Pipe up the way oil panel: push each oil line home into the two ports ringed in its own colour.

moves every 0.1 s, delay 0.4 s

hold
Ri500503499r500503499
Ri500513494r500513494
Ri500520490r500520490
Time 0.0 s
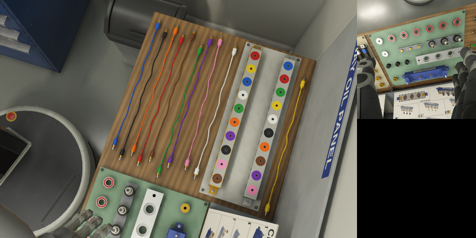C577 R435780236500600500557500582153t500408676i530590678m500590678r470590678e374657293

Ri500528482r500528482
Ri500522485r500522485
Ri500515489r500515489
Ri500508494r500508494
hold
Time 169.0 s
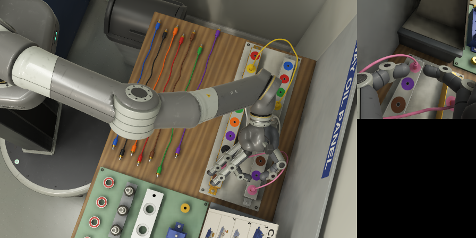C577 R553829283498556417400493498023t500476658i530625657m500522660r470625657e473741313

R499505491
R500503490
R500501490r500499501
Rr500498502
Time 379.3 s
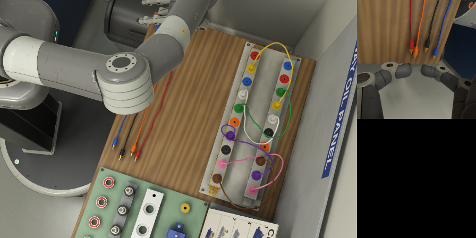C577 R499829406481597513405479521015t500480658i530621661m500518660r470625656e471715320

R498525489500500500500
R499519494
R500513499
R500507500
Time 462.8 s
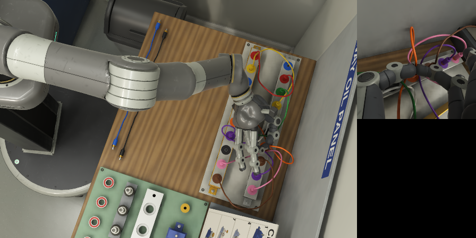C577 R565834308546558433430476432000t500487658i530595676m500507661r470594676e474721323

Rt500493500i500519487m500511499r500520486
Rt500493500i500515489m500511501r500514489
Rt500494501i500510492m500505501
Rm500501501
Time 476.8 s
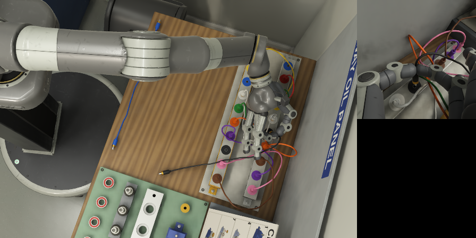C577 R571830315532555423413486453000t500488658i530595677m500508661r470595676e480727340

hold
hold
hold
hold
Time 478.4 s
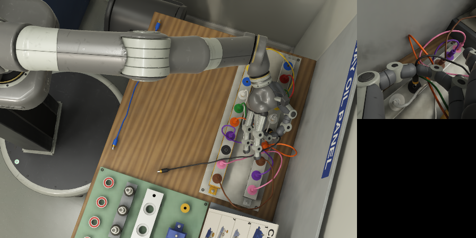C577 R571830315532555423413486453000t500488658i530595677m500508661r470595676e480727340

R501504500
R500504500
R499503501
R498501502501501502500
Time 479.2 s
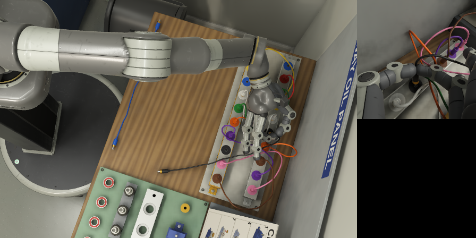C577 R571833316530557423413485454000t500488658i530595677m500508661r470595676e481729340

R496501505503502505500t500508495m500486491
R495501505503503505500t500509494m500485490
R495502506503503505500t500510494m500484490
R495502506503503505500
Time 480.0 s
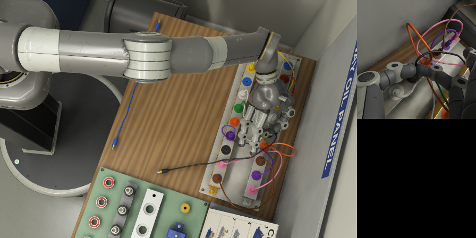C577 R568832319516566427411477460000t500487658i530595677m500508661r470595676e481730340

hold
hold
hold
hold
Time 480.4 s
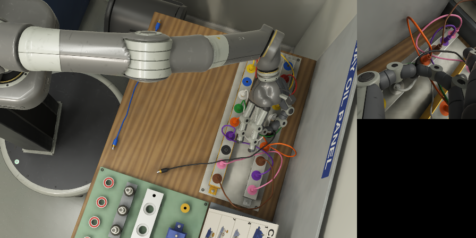C577 R568832320515567427412476460000t500488658i530595677m500508661r470595676e481731341

hold
hold
hold
hold
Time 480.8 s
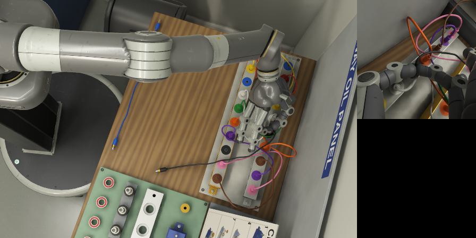C577 R568832320515567427412476460000t500488658i530595677m500508661r470595676e481731341

hold
hold
hold
hold
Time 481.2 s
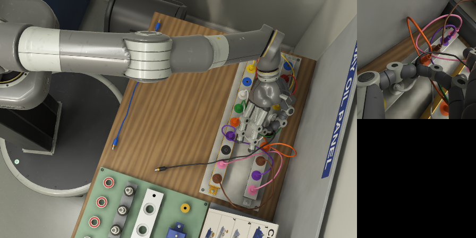C577 R568832320515567427411476460000t500488658i530595677m500508661r470595676e481731341

hold
hold
hold
hold
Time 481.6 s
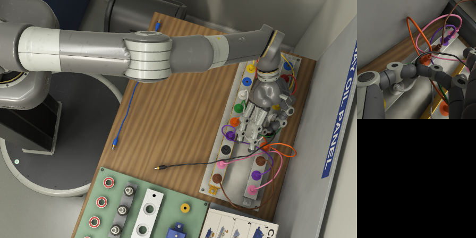C577 R568832320515567427411476460000t500488658i530595677m500508661r470595676e481731341

hold
hold
R499506499
R499510499
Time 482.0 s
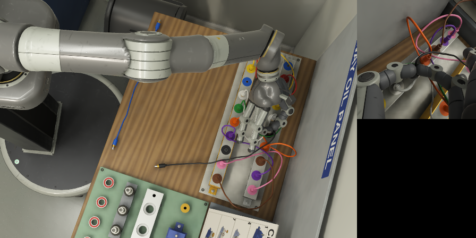C577 R568832320515567427411476460000t500488658i530595677m500508661r470595676e481731341

R499513499
R499515499
R498515498501500501500
hold
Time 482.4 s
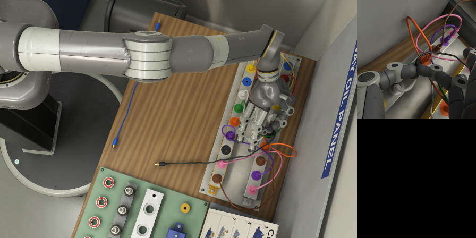C577 R568832320515567427411476460000t500488658i530595677m500508661r470595676e481731341

hold
hold
hold
hold
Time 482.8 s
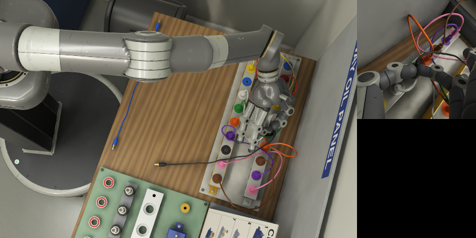C577 R568834319515567427411476460000t500488657i530595677m500509661r470595676e481732341

hold
hold
hold
hold
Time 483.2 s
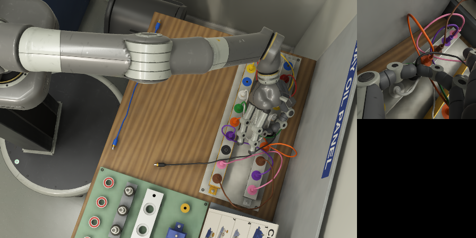C577 R568834319515567427411476460000t500488658i530595677m500509661r470595676e481732341

hold
hold
hold
hold
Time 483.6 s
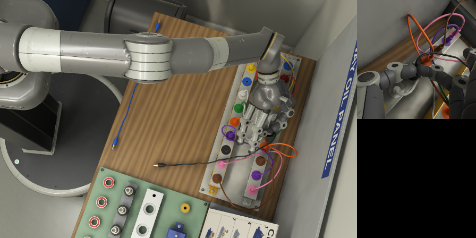C577 R568834319515567427411476460000t500488658i530595677m500509661r470595676e481732341

hold
hold
hold
hold
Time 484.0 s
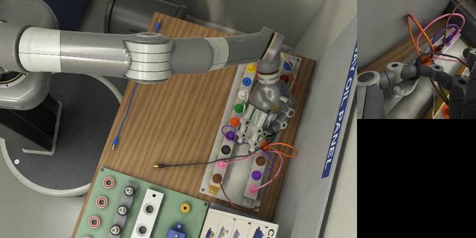C577 R568834319515567427411476460000t500488658i530595677m500509661r470595676e481732341

hold
hold
hold
hold
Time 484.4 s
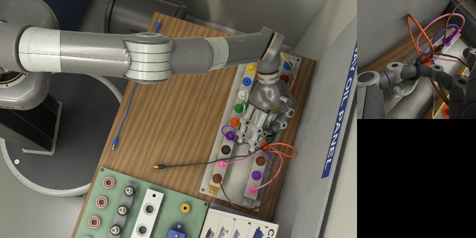C577 R568834319515567427411476460000t500488658i530595677m500509661r470595676e481732341

hold
hold
hold
hold
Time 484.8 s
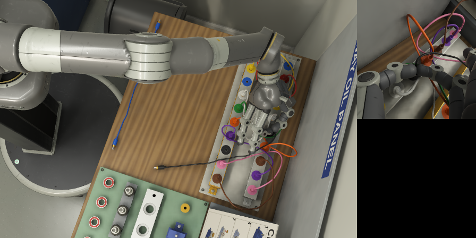C577 R568834319515567427411476460000t500488658i530595677m500509661r470595676e481732341

hold
hold
hold
hold
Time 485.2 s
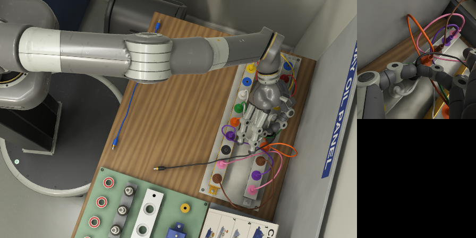C577 R568834319515567427411476460000t500488658i530595677m500509661r470595676e481732341

hold
hold
hold
hold
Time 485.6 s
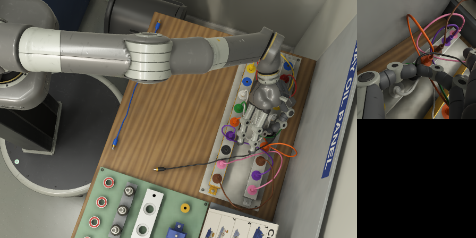C577 R568834319515567427411476460000t500488658i530595677m500509661r470595676e481732341

hold
hold
hold
hold
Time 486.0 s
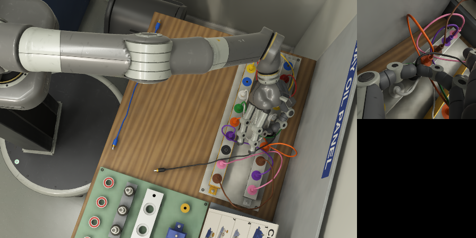C577 R568834319515567427411476460000t500488658i530595677m500509661r470595676e481732341

hold
hold
hold
hold
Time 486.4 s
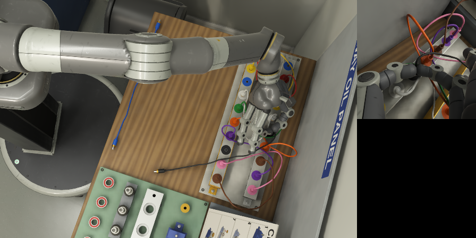C577 R568834319515567427411476460000t500488658i530595677m500509661r470595676e481732341

hold
hold
hold
R498506502
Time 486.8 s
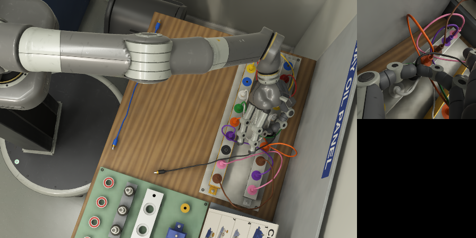C577 R568834319515567427411476460000t500488658i530595677m500509661r470595676e481732341

R498503501t500509495m500484491e500502497
R499502501t500505496i500508496m500490493r500508496
Rt500498499i500517491m500501497r500517491
Rt500493500i500528482m500508499r500528482
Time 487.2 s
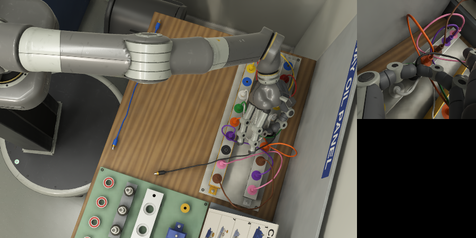C577 R568834319515567427411476460000t500488658i530595677m500509661r470595676e481732341

Rt500492501m500509500
R500502500t500492501i500513490m500509501r500515487
Rt500494501i500506495m500505501r500509492
Rt500496500m500501500r500507493
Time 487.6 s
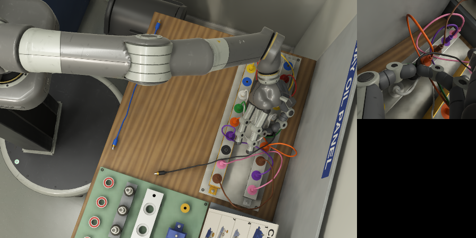C577 R568834319514567428412476460002t500486657i530610668m500511659r470611668e481733340

Rr500506494
Rt500499500
R500499501t500501500
R500494505501500499500t500502500
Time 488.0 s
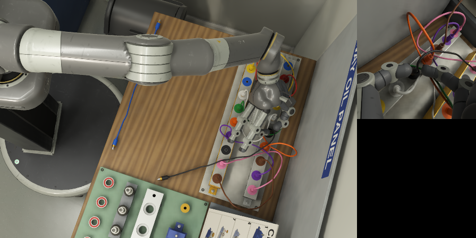C577 R568834319515567428412476460017t500478658i530624658m500519660r470626656e481733340

R501488510503500498500
R506482516507500496500
R511477519511501494500r500505494
R512474521513501493500r500505493
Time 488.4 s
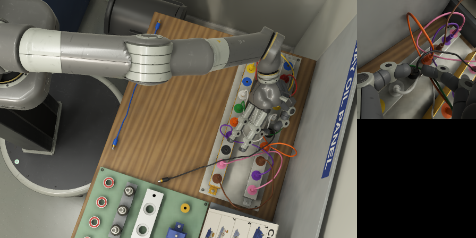C577 R568833320515568428412476460017t500478658i530624658m500518660r470624658e481732340

R512471521514500492500r500504495
R511468520515500491500r500502498
R511467519515500492500r500501499e488477481
R511466518513500493500
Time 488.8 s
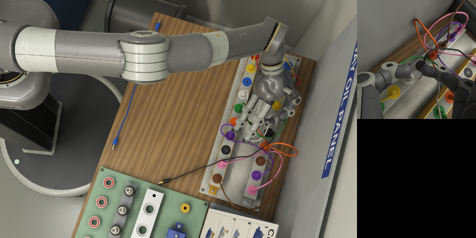C577 R573822330522577441410493457016t500480658i530624658m500518660r470624657e479723337

R511468517511500494500
R508475514508500496500r500504497
R505483509505500497500
R503492504r500502498
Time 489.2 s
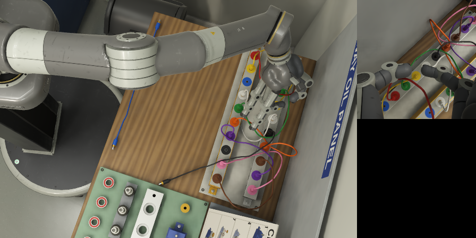C577 R578809338531584456410511458016t500480658i530624658m500518660r470622659e474712331

R501498501
hold
hold
hold
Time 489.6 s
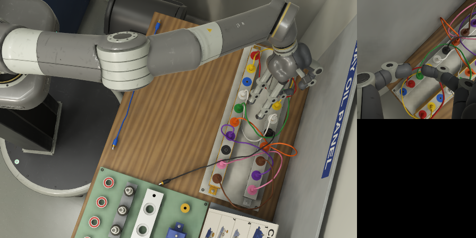C577 R580801342535586463411519459016t500480658i530624658m500518660r470625657e472708330

R490500494501503501500t500496500m500504500
R480500487503506503500
R469500479505510504500t500496500m500504500
R461500475507513504500
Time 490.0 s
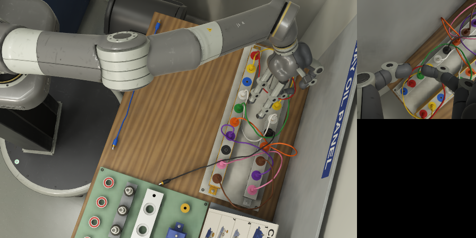C577 R580801342535586463410519460016t500480658i530624658m500518660r470625657e472708330

R457500473508515505500e480482475
R455500472508515506500e479485475
R455501471507515506500e478485477
R455500472507515506500
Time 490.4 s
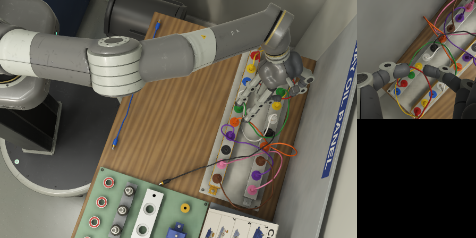C577 R567802334526590465405517474023t500476658i530624658m500522660r470625657e466701323

R456500472508515506500
R456501472508515507500
R456501471508515507500
R455502472508515506500e474491478
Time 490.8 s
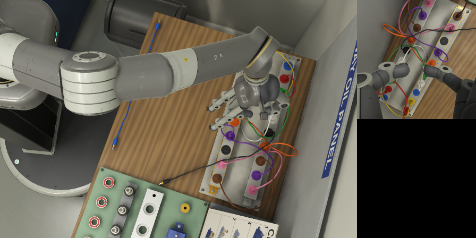C577 R547802322512595471401512498024t500475658i530624658m500522660r470625657e455693313

R455506472507514505500e474494478
R457511472506513505500e477497480
R460518474506511505500
R462524476505510504500
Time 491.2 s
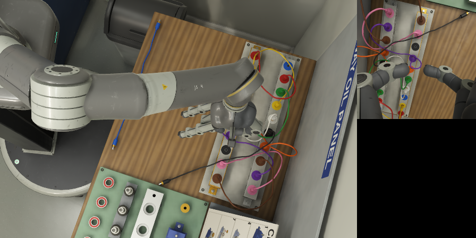C577 R527803310499598481402503522024t500475658i530624658m500522660r470625657e443687304

R464529477504508504500
R467532479503506503500
R469533481503506502500
R472530483503505502500
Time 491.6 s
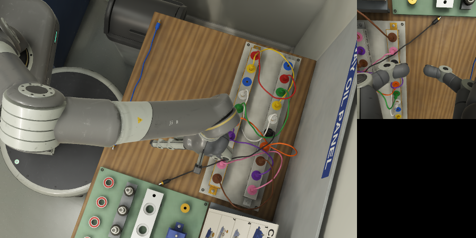C577 R506812298489599492409494540024t500475658i530624658m500522660r470625657e433687295

R478523486502504502500e492512485
R486515491501503501500
R493507496
R498502500
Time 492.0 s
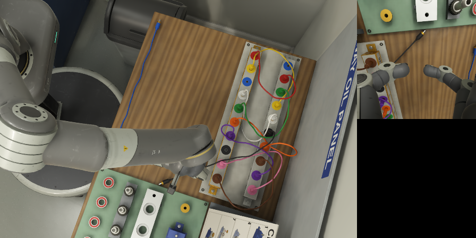C577 R493826290486599497412488547024t500475658i530624658m500522660r470625657e429692287

hold
hold
R501509498
R502520497
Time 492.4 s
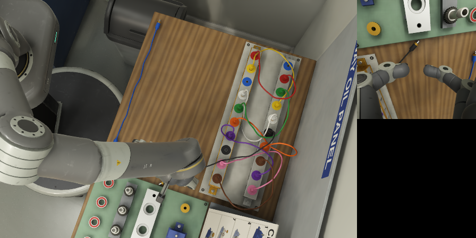C577 R490829288485599498413488548024t500475658i530624658m500522660r470625657e427694285

R504529496
R505533496
R502532496500501500500
R502526497
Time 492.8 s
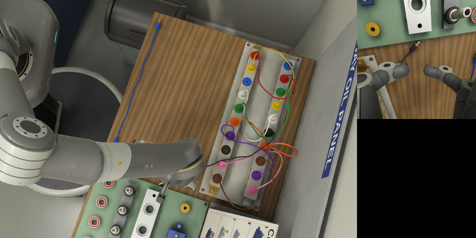C577 R490833288485599498413488548024t500475658i530624658m500522660r470625657e429697284

R501519499e504515495
R500513500
R500506500
R499502500t500505501m500496500
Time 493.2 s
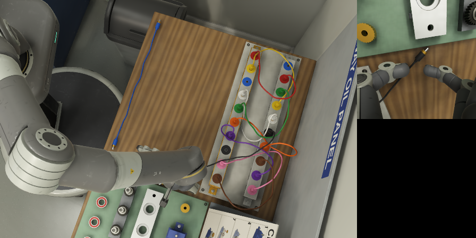C577 R492848286484599499414487549024t500475658i530624658m500522660r470625657e435707281

R499502500t500506501m500495500
Rt500505501m500495500
Rt500503501m500495500
Rt500502501m500495500
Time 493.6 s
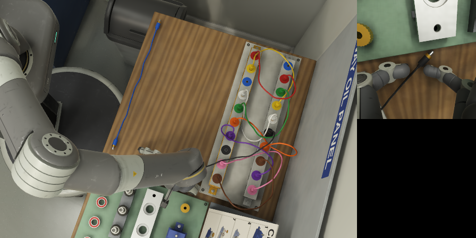C577 R492850286485599498414488549020t500478657i530624658m500521660r470625657e435709280

Rt500502501m500495500
Rt500502501m500500499
Rt500503501
Rt500504500m500501499
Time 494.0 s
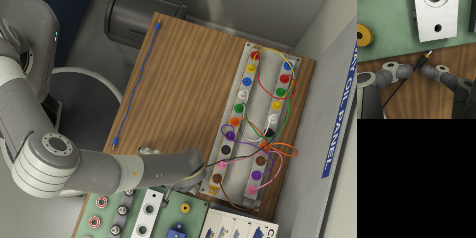C577 R492850286485599498414488549011t500482657i530624658m500516661r470625657e435709280

hold
Rt500504501
Rt500503501
Rt500503501m500499500
